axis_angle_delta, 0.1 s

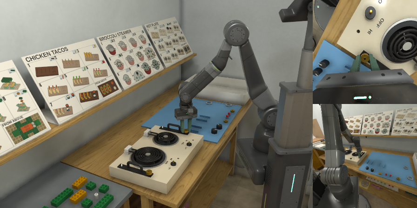R 189 397 84, 0 0 -100, -21 98 0, 26. Base. Camera -1192 588 830, 92 -3 -39, -4 -100 -3

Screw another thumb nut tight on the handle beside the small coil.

position: 0.1 0.0 -0.1; rotation: 0.00 0.00 -1.00 20.8; gripper: 0.0
base: 0.0 0.0 0.0
